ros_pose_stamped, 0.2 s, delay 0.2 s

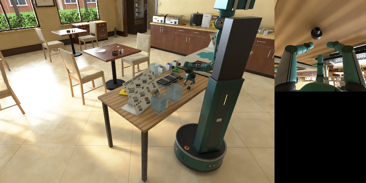R 293 94 808, 42 -6 -91, 53 83 19, 43, tips 0 -30 152, 26 15 153, -26 15 152. Base. Camera -1120 879 1613, 85 -14 -51, -18 -98 -2
pose: {position: {x: 0.2929, y: 0.0939, z: 0.8083}, orientation: {x: 0.293, y: 0.931, z: 0.034, w: 0.214}}
gripper: {position: 0.0430}
thumb: {thumb_x: 0.0000, thumb_y: -0.0299, thumb_z: 0.1522}
index: {index_x: 0.0259, index_y: 0.0150, index_z: 0.1527}
middle: {middle_x: -0.0257, middle_y: 0.0148, middle_z: 0.1521}
base: {forward: 0.0000, left: 0.0000, turn_left: 0.000}

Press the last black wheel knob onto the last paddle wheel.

pose: {position: {x: 0.2906, y: 0.0931, z: 0.8058}, orientation: {x: 0.520, y: 0.836, z: 0.086, w: 0.150}}
gripper: {position: 0.0431}
thumb: {thumb_x: 0.0000, thumb_y: -0.0300, thumb_z: 0.1522}
index: {index_x: 0.0261, index_y: 0.0150, index_z: 0.1527}
middle: {middle_x: -0.0258, middle_y: 0.0148, middle_z: 0.1520}
